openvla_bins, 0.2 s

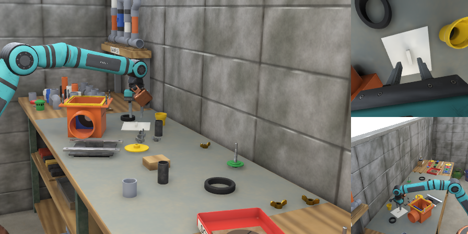R -189 -9 2070, -2 97 24, 100 2 2, 40. Camera 547, 2 -97 -24

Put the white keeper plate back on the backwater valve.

128 140 132 128 128 128 94
